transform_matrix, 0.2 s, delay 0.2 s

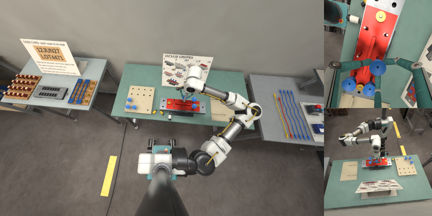R 497 -182 164, 0 -1 -100, 95 -30 1, 30, tips 0 -21 199, 18 10 199, -19 11 199. Base. Camera 102 -7 955, 36 1 -93, 1 -100 0
matrix: 0.304 0.953 0.004 0.497 0.953 -0.304 -0.007 -0.182 -0.006 0.006 -1.000 0.164; gripper: 0.030; thumb: 0.000 -0.021 0.199; index: 0.018 0.010 0.199; middle: -0.019 0.011 0.199
base: 0.000 0.000 0.000

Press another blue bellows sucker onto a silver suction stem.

matrix: 0.304 0.953 0.007 0.497 0.953 -0.304 -0.011 -0.182 -0.008 0.009 -1.000 0.154; gripper: 0.015; thumb: 0.000 -0.010 0.196; index: 0.002 0.001 0.193; middle: -0.004 0.001 0.193
